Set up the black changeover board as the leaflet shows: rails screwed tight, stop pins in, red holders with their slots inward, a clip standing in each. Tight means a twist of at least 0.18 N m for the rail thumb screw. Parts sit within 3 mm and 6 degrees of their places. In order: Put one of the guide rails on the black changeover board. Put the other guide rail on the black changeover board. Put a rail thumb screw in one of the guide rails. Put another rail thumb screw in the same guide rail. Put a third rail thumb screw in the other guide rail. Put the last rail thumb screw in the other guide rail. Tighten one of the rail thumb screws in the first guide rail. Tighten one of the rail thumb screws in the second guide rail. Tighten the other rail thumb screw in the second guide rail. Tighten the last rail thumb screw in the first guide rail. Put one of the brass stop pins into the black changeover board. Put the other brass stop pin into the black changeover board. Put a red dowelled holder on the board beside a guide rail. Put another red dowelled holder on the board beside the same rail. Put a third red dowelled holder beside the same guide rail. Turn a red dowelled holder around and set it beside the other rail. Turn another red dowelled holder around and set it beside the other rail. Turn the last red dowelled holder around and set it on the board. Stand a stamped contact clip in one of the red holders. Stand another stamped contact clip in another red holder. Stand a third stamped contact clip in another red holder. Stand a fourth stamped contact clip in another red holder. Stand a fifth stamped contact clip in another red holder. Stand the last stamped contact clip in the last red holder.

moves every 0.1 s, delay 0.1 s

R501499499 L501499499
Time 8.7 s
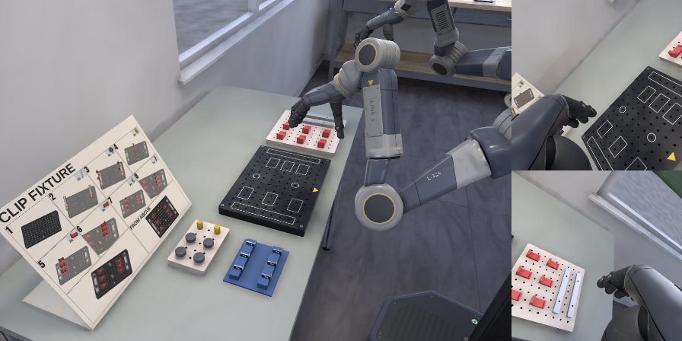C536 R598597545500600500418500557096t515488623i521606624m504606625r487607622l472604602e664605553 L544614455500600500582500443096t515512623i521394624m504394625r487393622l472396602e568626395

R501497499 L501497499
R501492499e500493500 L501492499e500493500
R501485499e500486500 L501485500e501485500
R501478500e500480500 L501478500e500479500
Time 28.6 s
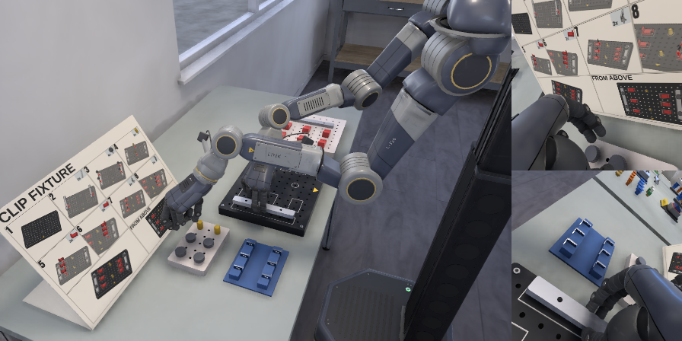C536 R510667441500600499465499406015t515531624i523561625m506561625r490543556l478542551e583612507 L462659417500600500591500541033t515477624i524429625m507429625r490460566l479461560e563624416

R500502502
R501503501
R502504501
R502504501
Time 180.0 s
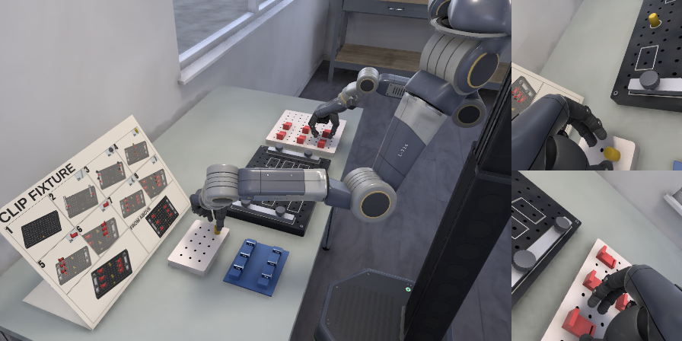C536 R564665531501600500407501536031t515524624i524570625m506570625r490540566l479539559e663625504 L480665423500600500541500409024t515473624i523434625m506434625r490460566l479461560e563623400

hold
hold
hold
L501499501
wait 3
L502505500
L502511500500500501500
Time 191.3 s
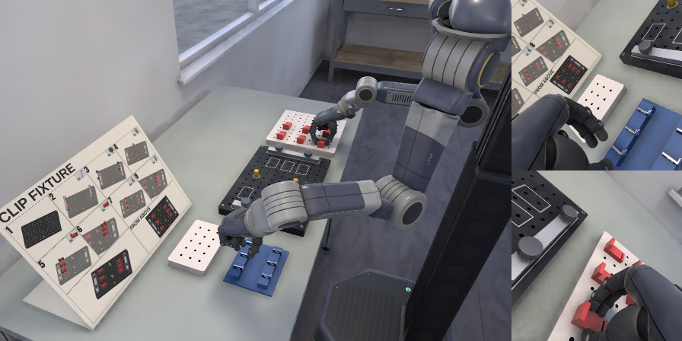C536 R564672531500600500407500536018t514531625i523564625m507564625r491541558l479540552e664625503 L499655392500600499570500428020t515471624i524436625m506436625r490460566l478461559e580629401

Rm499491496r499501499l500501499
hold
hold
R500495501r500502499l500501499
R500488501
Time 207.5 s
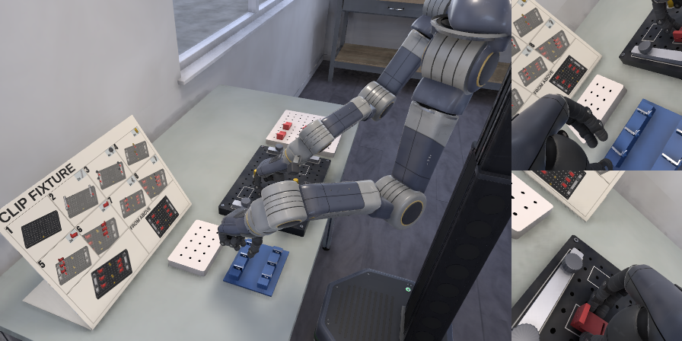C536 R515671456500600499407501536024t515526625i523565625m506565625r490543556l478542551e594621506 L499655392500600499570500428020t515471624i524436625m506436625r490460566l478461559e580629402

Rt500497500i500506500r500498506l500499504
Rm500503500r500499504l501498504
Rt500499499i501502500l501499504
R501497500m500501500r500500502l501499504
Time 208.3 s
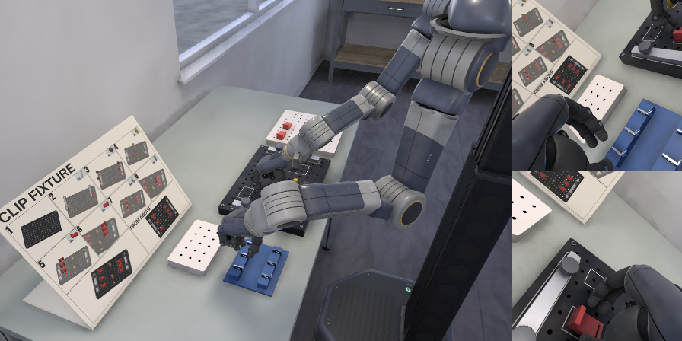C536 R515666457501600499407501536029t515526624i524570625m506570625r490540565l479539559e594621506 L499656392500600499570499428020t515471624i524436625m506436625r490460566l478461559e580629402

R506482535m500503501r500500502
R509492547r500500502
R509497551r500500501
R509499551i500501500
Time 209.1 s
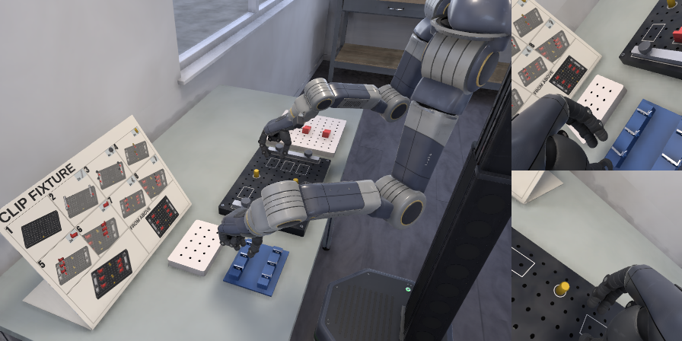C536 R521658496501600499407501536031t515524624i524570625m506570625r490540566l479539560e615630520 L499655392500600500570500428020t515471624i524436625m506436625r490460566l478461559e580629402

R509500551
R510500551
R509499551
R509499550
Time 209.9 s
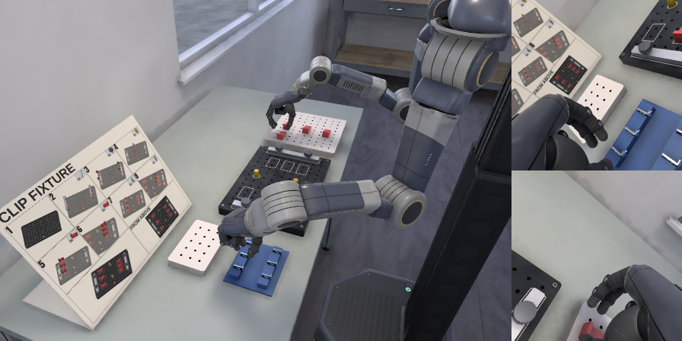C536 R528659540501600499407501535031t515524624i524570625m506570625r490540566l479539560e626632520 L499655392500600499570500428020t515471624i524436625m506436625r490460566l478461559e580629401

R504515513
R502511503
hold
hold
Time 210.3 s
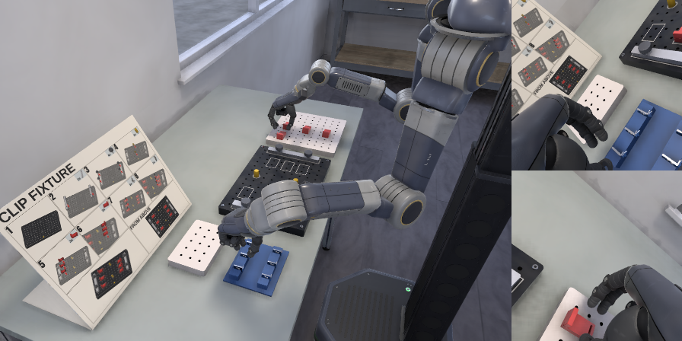C536 R529665545501600499407501536031t515524624i524570625m506570625r490540566l479539560e627632520 L499655392500600499570499428020t515471624i524436625m506436625r490460566l478461559e580629402

R501500500
hold
R501502500501500501500
R501505500
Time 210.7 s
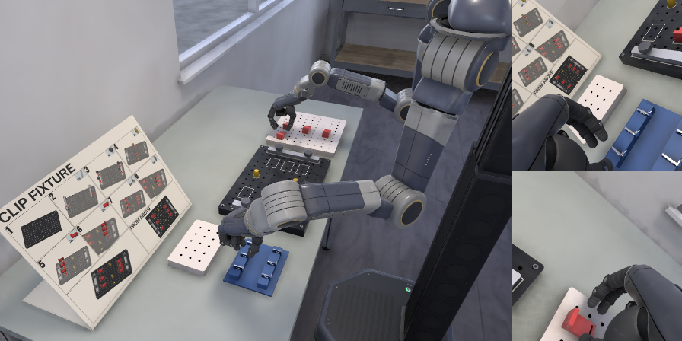C536 R529665545501600500407501536031t515524624i524570625m506570625r490540566l479539560e627632520 L499655392500600499570499428020t515471624i524436625m506436625r490460566l478461559e580629402

R501509500
R501512500
R501513500
R501511500
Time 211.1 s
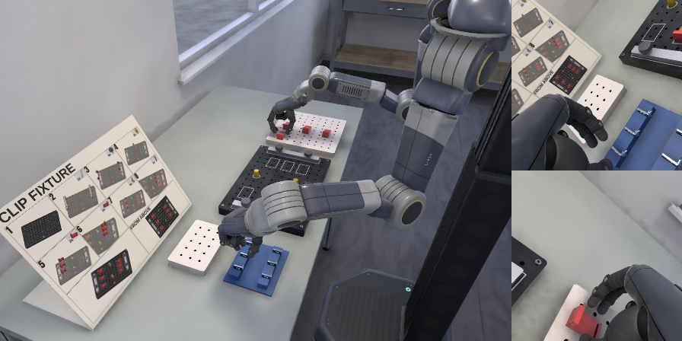C536 R528669545500600501407500536031t515524624i524570625m506570625r490540566l479539560e628632519 L499655392500600499570500428020t515471624i524436625m506436625r490460566l478461559e580629402

R501507500
hold
hold
Rt500503500i500497500m500496500
Rt500504500i500496500
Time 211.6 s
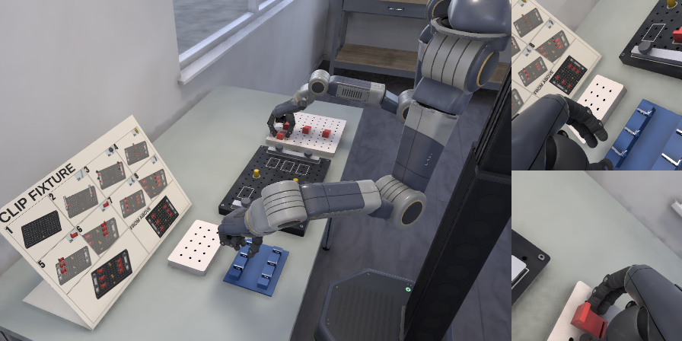C536 R529672545500600501407500536031t515524624i524570625m506570625r490540566l479539560e629632519 L499655392500600499570500428020t515471624i524436625m506436625r490460566l478461559e580629402

Ri500496500m500495500
Rt500504500i500496500m500495500
Rt500504500i500496500m500495500
Ri500496500m501500500
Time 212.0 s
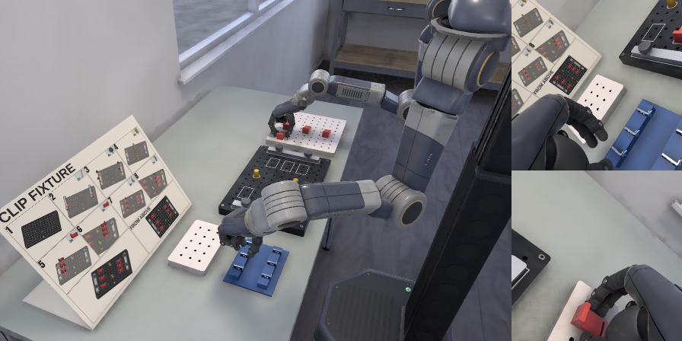C536 R529672545500600500407500536024t515526624i524566625m506565625r490540566l479539560e629632519 L499655392500600499570500428020t515471624i524436625m506436625r490460566l478461559e580629402

Rt500505500i500495500m500501500
R502500501t501507498i499497499m500496498r500500499l500500499
R502495501t501515496i499494498m499491497r500500497l501500497
R501488500t502521493i498490496m499488496
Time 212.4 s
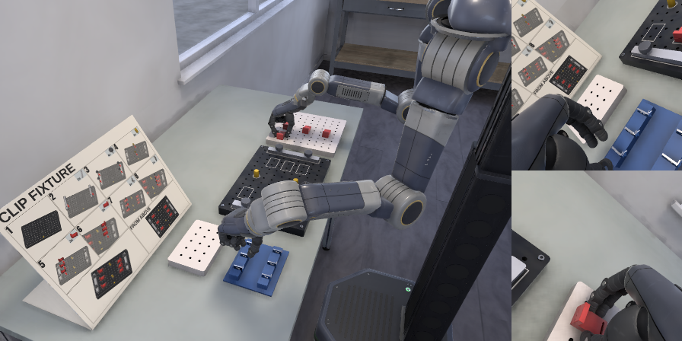C536 R528672545500600500407500536021t515528625i524563626m506564625r490540566l479539560e629632519 L499655392500600499570500428020t515471624i524436625m506436625r490460566l478461559e580629401

R501476500m499490496r500500497
R500468498t502521493i498489496m500489496r500500497l501500497
R495468486
R490472471i499490497r500500497e487498510
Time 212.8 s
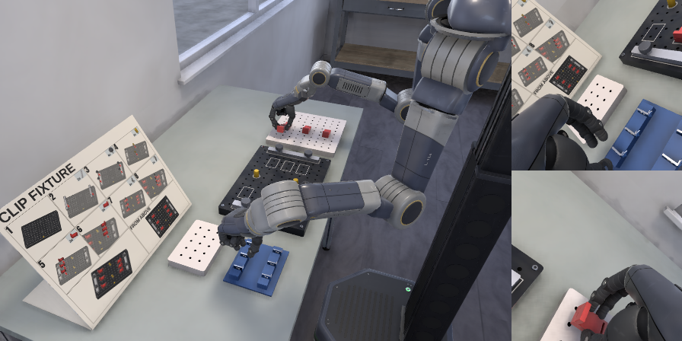C536 R528661544500600501407500536018t515529624i523563625m506562625r491540561l479539556e626632520 L499655392500600499570500428020t515471624i524436625m506436625r490460566l478461559e580629402

R486483461m499490496r499500497l500500498
R483495456
R483500452
R483500452t501521493r500501498l500501498
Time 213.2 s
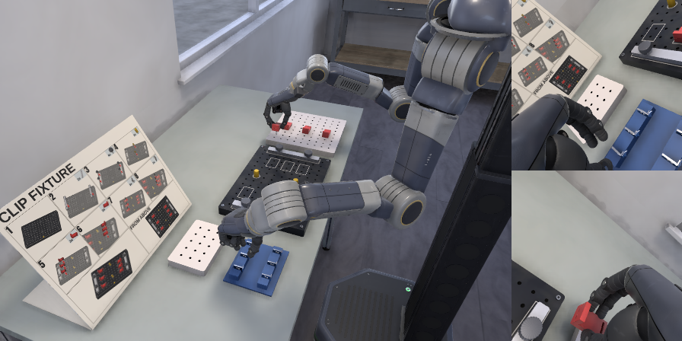C536 R522655529500600501407500536018t515529624i524563625m506563625r490540559l479539553e621631523 L499655392500600499570499428020t515471624i524436625m506436625r490460566l478461559e580629402

R483499453
R483499453
R483500453
R483499452r500502499l500501499
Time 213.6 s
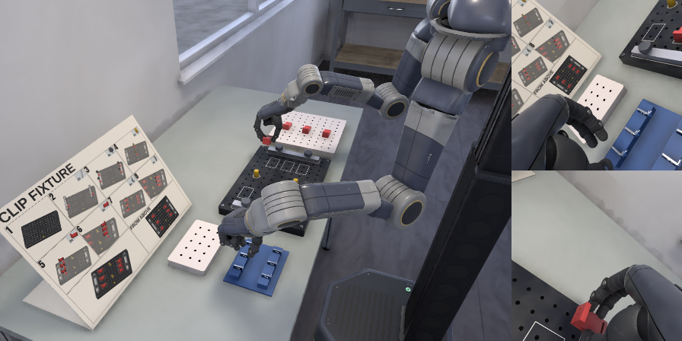C536 R514655507500600501407500536018t515529624i524563625m506563625r490541557l479540552e610628522 L499655392500600499570499428020t515471624i524436625m506436625r490460566l478461559e580629402

R483499452499500500500
R483499453
R483499453
R484500453
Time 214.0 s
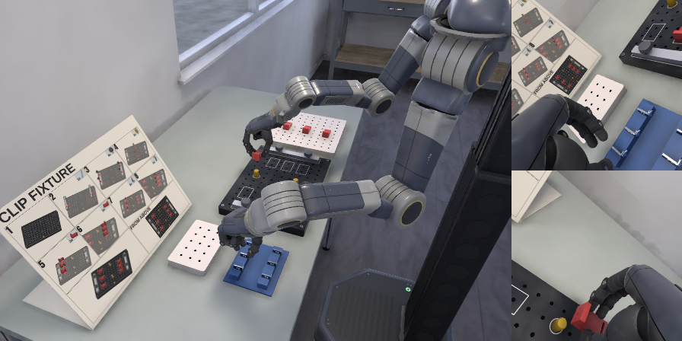C536 R506655486501600500407500536018t515529624i524563625m506563625r490542556l478541551e596622517 L499655392500600499570499428020t515471624i524436625m506436625r490460566l478461559e580629402

R485504456
R487509462
R492517476
R497522490
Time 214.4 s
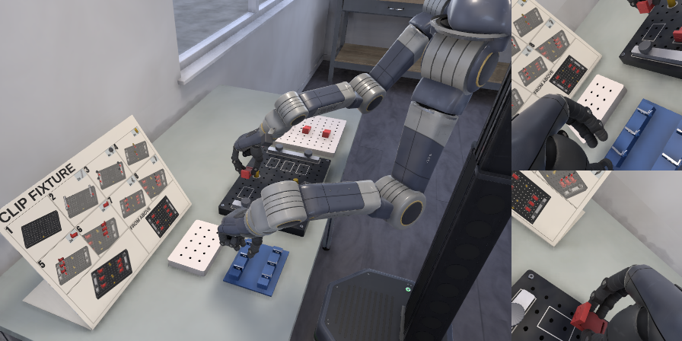C536 R498658466501600500407500536018t515529624i524563625m506563625r490542556l478541551e585614506 L499655392500600499570499428020t515471624i524436625m506436625r490460566l478461559e580629402

R500521499
R501516501
R502508501
hold
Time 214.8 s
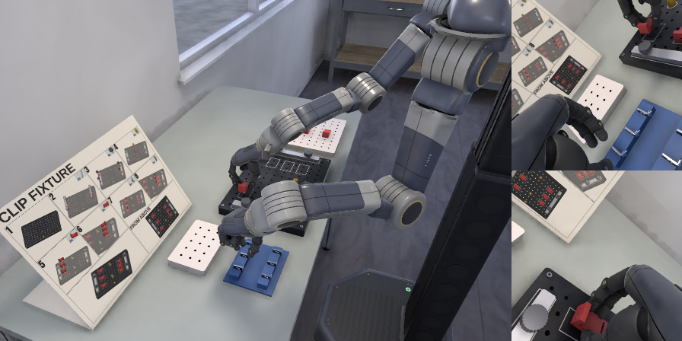C536 R497667463500600500407500536018t515529624i524563625m506563625r490542556l478541551e584613503 L499655392500600499570499428020t515471624i524436625m506436625r490460566l478461559e580629402

hold
hold
R501500501501499499500
R501500501501499498500
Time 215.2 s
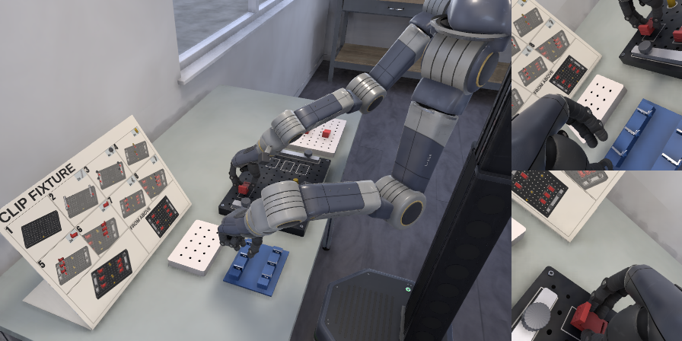C536 R497667463500600500407500535018t515529624i524563625m506563625r490542556l478541551e585614503 L499655392500600499570500428020t515471624i524436625m506436625r490460566l478461559e580629402

R501501501501499498500
R501502501
R502503501
R502504501
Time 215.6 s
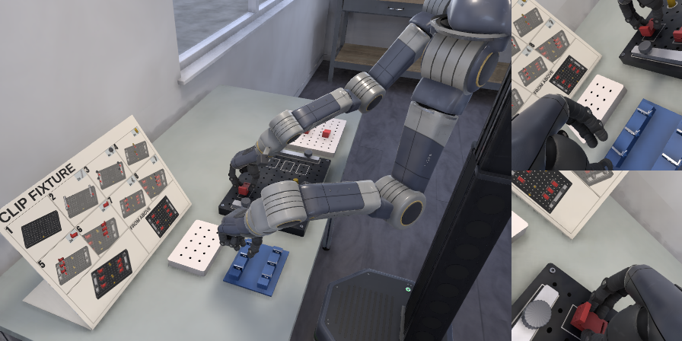C536 R497668463503600502406502534018t515529624i524563625m506563625r490542556l478541551e584613503 L499655392500600499570500428020t515471624i524436625m506436625r490460566l478461559e580629402

R501506501
R501507500
hold
hold
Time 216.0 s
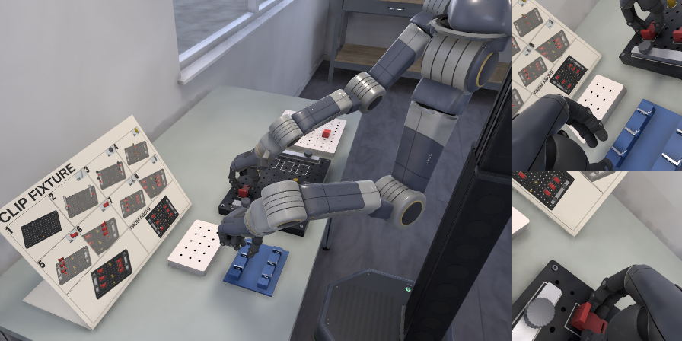C536 R497671463503600502406502534018t515529624i524562625m506563625r490542556l478541551e584612502 L499655392500600499570500428020t515471624i524436625m506436625r490460566l478461559e580629402

hold
Rt500511497i499495498m500495498
Rt500501500i500501500m500499500
R502501501t500499500i500502500m500502500
Rt500498500i500503500m500503500
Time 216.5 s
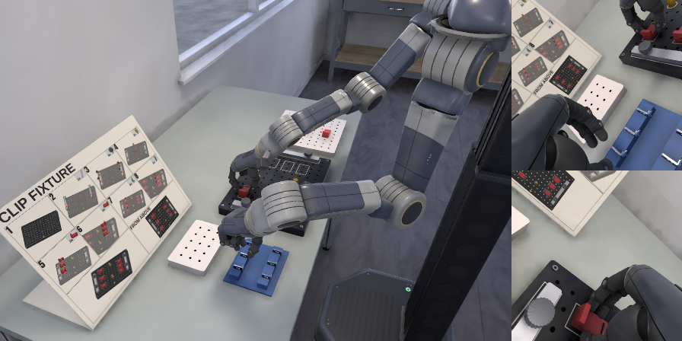C536 R497671463502600502406502534020t515528624i524563625m506563625r490542556l478541551e584612502 L499655392500600499570500428020t515471624i524436625m506436625r490460566l478461559e580629402

Rt500497499i500504500m500504500
hold
Rt500498500i500504501m500503501
hold
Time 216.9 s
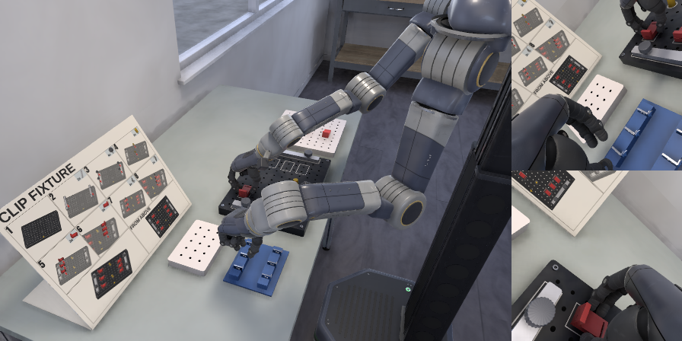C536 R497671463502600502406502534026t515525624i524565624m506566625r490542556l478541551e584613502 L499655392500600499570500428020t515471624i524436625m506436625r490460566l478461559e580629402

R502497501t500500501i501504501m500503500
R501491501t500501500m500503500
R502481502500501500500i500501500r500499502l500499501
R505469504500502500500r500499504l500499503
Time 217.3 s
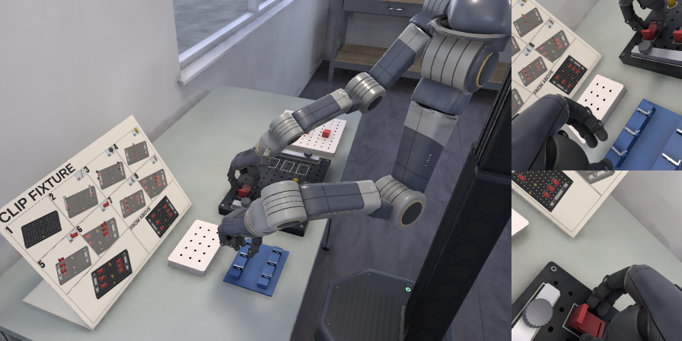C536 R497667463503600502406502535029t515525624i524569625m506569625r490542556l478541551e584613503 L499656392500600499570499428020t515471624i524436625m506436625r490460566l478461559e580629402

R513470514500507500500t500492500i500508500m500508500l501498506
R524482528500514500500t500488500i500512500m500512500r500499507e512512516
R532493537500519500500i500510500m500510500r500499505
R535498540500521500500r500499505l500500502
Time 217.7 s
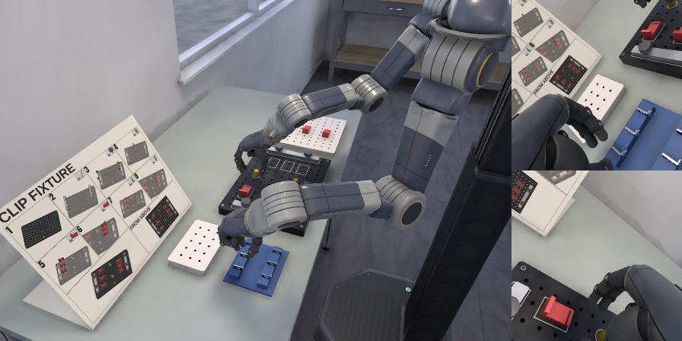C536 R504658472502600501412502548046t515517624i524578625m506578625r490541562l479539556e587616507 L499655392500600500570500428020t515471624i524436625m506436625r490460566l478461559e580629402

R535500541500521500500l500500502
R535500540500521500500
R535500540501522500500l500500502
R535500541501522500500
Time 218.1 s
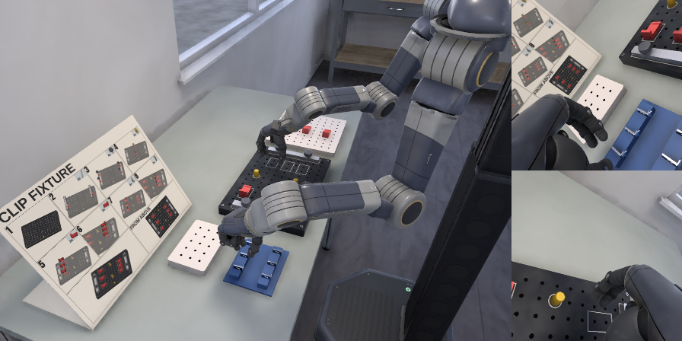C536 R521658491502600500435501576052t515513624i524580625m506581625r490540566l479539559e602625514 L499655392500600499570500428020t515471624i524436625m506436625r490460566l478461559e580629402

R536500541501522500500
R536500541500521500500
R535500541500521499500
R535500541501522499500
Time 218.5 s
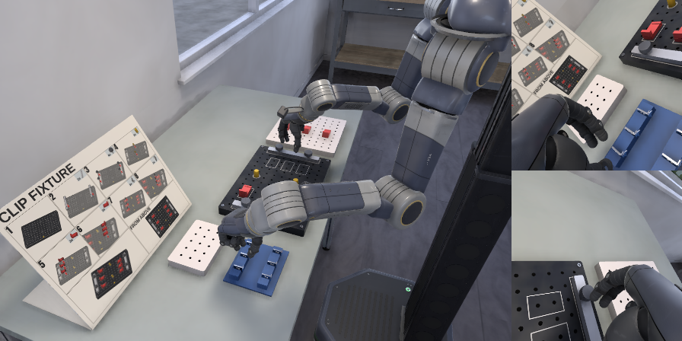C536 R534658507501600499459501591052t515513624i524580625m506581625r490540566l478539560e611629516 L499655392500600499570500428020t515471624i524436625m506436625r490460566l478461559e580629402

R535500540501522500500
R535501540501521500500
R535501540501521500500
R536500541501521500500
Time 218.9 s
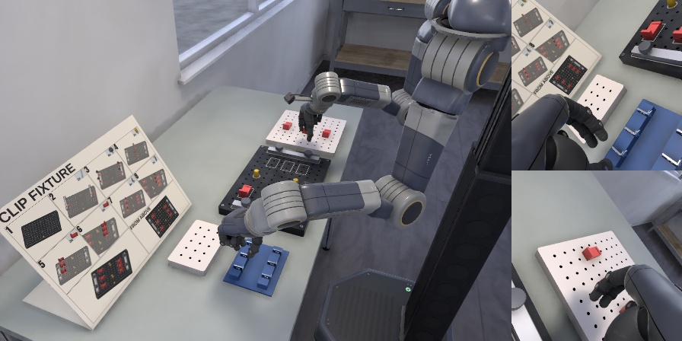C536 R551658527501600499495501600052t515513624i524580625m506581625r490540566l478539560e625632517 L499655392500600499570500428020t515471624i524436625m506436625r490460566l478461559e580629401

R535500540501521500500
R535500540500521500500
R532503536500519500500
R526509530501516500500
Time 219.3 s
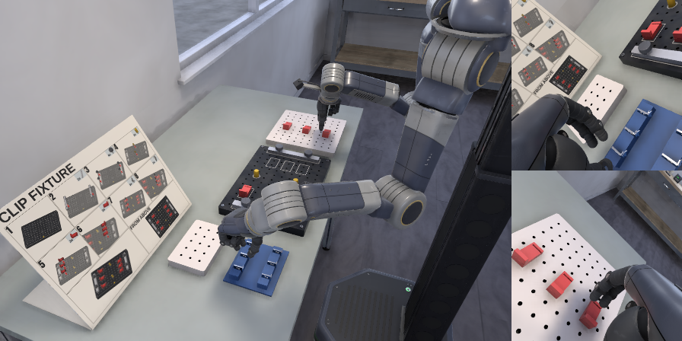C536 R565658542500600499523501597052t515513624i524580625m506581625r490540566l478539560e632632516 L499655392500600499570500428020t515471624i524436625m506436625r490460566l478461559e580629401

R517514520501511500500
R508516509
R503512502
hold
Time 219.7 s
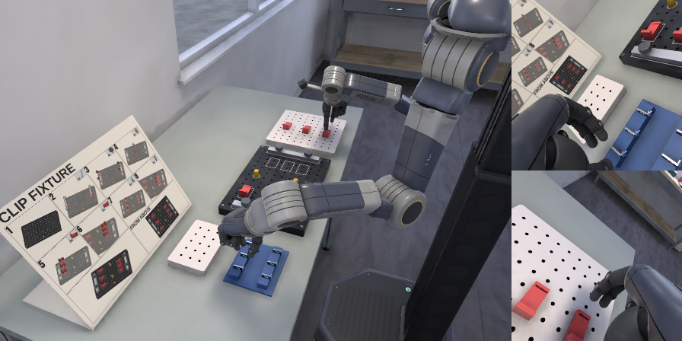C536 R571664549500600500535500594052t515513624i524580625m506581625r490540566l478539560e636632514 L499655392500600499570499428020t515471624i524436625m506436625r490460566l478461559e580629401

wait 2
R501500500
hold
R500501499
hold
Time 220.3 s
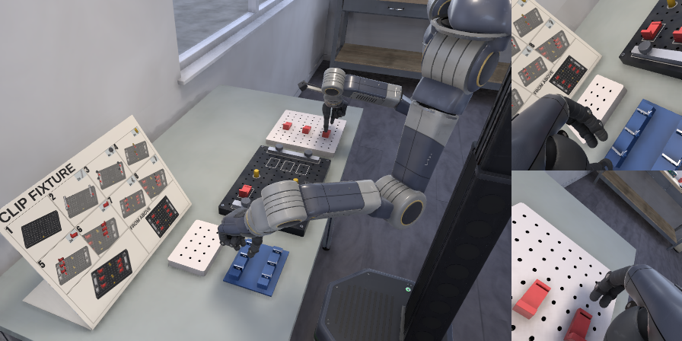C536 R571665549500600500535500594052t515513624i524580625m506581625r490540566l478539560e637632514 L499655392500600499570499428020t515471624i524436625m506436625r490460566l478461559e580629401

R501500500
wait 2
R502503501
R502507501500501500500
R502511500
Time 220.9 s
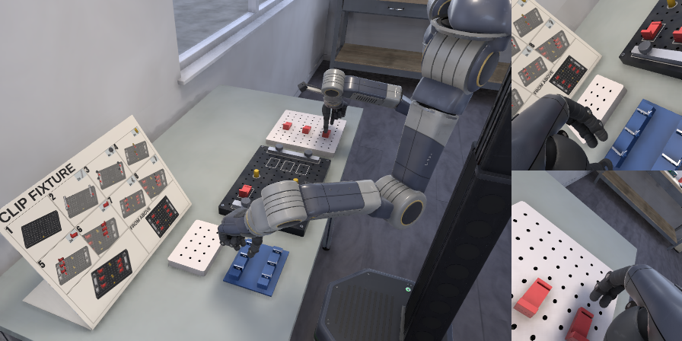C536 R571666549500600500536500593052t515513624i524580625m506581625r490540566l478539560e637632514 L499655392500600499570500428020t515471624i524436625m506436625r490460566l478461559e580629401

R501513500
R501512500
R502509500
R502505500
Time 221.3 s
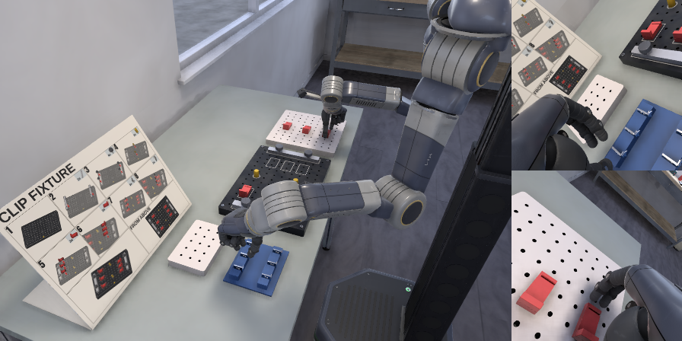C536 R571672549500600500536500593052t515513624i524580625m506581625r490540566l478539560e638632514 L499655392500600499570499428020t515471624i524436625m506436625r490460566l478461559e580629401

hold
hold
Rt500505500i500495500m500495500
hold
Rt500505500i500495500m500495500
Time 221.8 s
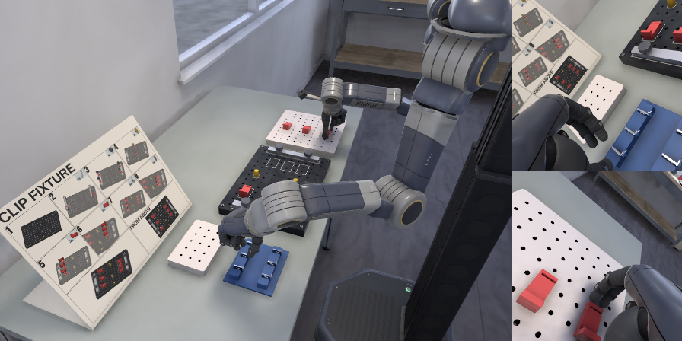C536 R571672549500600500536500593046t515516624i524577625m506577625r490540566l478539560e638632514 L499655392500600499570499428020t515471624i524436625m506436625r490460566l478461559e580629401

R501500501t500504500i500495500m500495500
Rt500499500i500495500m500495500
Rt501500500i500499500m500499500
Rt501510499i499497499m500497499r500500499l500501499
Rt502519497i499494499m500494498r500500497l501500497
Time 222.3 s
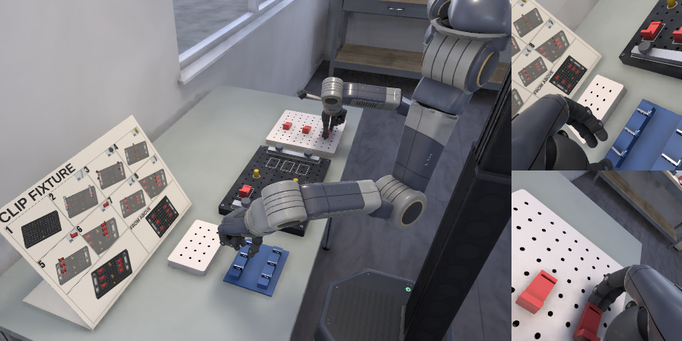C536 R571672549500600500536500593043t515516624i524574626m506574625r490540566l478539560e638632514 L499655392500600499570500428020t515471624i524436625m506436625r490460566l478461559e580629401

Rt502523495i499491498m500491497l501501497
Ri499490498r500500497
Rt501522495i499488498m500489497r500500497l501500497
Rl500500498
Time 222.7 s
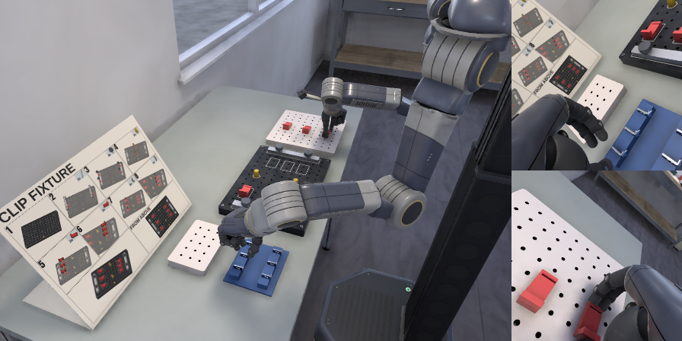C536 R571672549500600500536500593040t515519624i524574625m506574625r491540562l479540556e638632514 L499655392500600499570500428020t515471624i524436625m506436625r490460566l478461559e580629401

Rr500500497l500500498
Rr500500497l500500498
hold
R501497500r499501498l500501498
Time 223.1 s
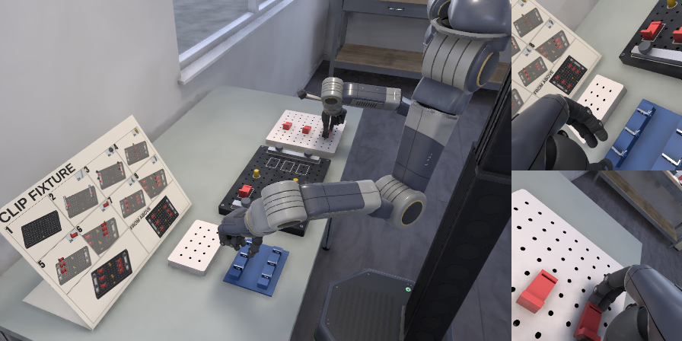C536 R571672549500600500536500593040t515519624i524574625m507574625r491540559l479540553e638632514 L499655392500600499570500428020t515471624i524436625m506436625r490460566l478461559e580629401

R501491500
R501482500
R501473500t502522495r500501499l500501499
R499469497500494500500
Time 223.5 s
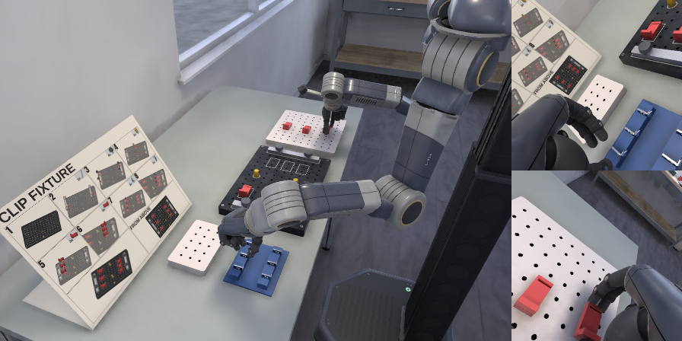C536 R571666549500600500536500593040t515519624i524574625m507574625r490541558l479541552e638632514 L499655392500600499570499428020t515471624i524436625m506436625r490460566l478461559e580629401

R496471490500484500500
R493480484500474500500r500501499
R491491479500466500500
R490498477500462500500
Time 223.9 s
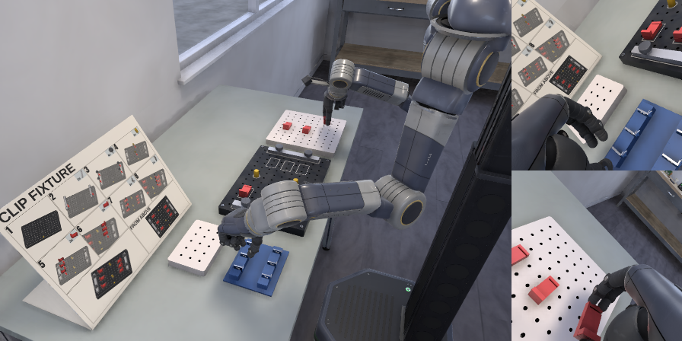C536 R568656544500600500507500600040t515519624i524574625m507574625r490542556l478541551e639632514 L499655392500600499570499428020t515471624i524436625m506436625r490460566l478461559e580629401

R489500476500461500500
R489500476500461500500
R489500476499462501500
R489500476499462501500
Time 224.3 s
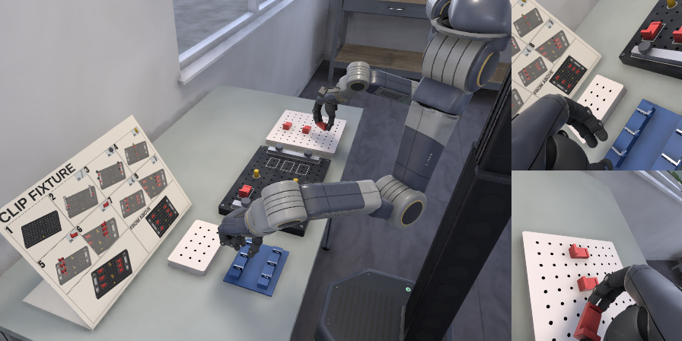C536 R563656533501600500449500586040t515519624i524574625m507574625r490542556l478541551e650630512 L499655392500600499570500428020t515471624i524436625m506436625r490460566l478461559e580629401

R490500477500461500500
R490500477500461500500
R489500476499461501500
R489500476499461501500
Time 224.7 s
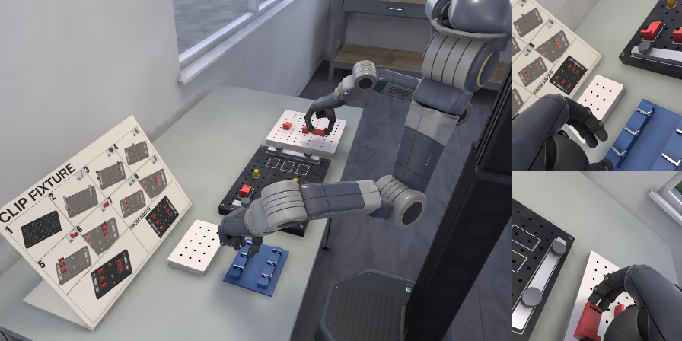C536 R557656521501600500407501536040t515519624i524574625m507574625r490542556l478541551e656629512 L499655392500600499570500428020t515471624i524436625m506436625r490460566l478461559e580629401

R489500477499462500500
R489500477499462500500
R489500476499461500500
R489499476499461501500
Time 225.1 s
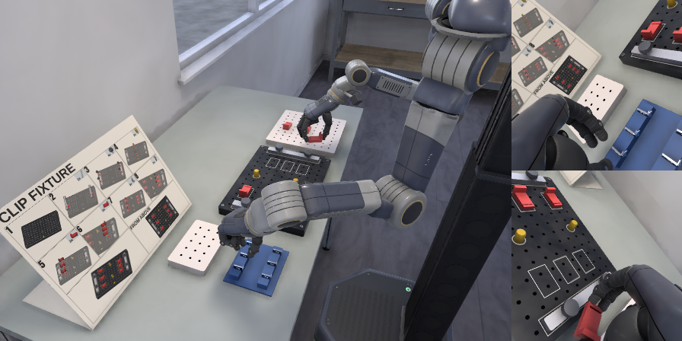C536 R552656511501600500401501485040t515519624i524574625m507574625r490542556l478541551e651630512 L499655392500600499570499428020t515471624i524436625m506436625r490460566l478461559e580629401

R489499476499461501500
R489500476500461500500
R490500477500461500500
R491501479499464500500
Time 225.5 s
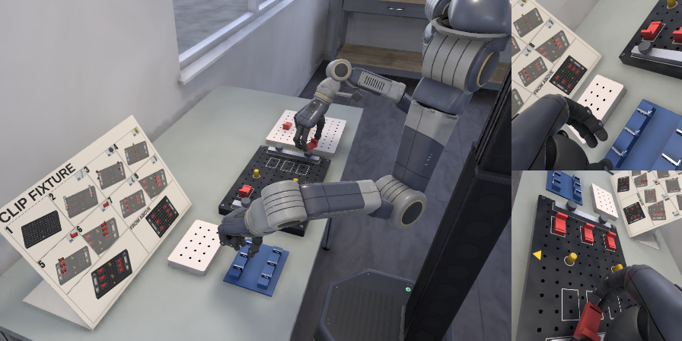C536 R547656500501600501427501431040t515519624i524574625m507574625r490542556l478541551e636632514 L499655392500600499570499428020t515471624i524436625m506436625r490460566l478461559e580629401

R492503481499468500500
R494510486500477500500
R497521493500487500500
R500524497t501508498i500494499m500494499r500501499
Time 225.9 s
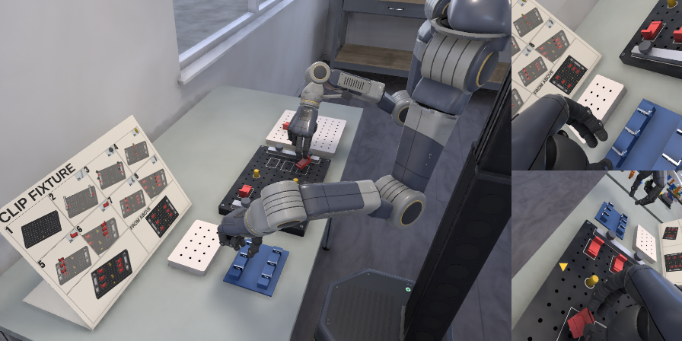C536 R543659493501600500462501408011t516538620i523563624m506564623r490542556l478541551e622631516 L499656392500600499570499428020t515471624i524436625m506436625r490460566l478461559e580629402

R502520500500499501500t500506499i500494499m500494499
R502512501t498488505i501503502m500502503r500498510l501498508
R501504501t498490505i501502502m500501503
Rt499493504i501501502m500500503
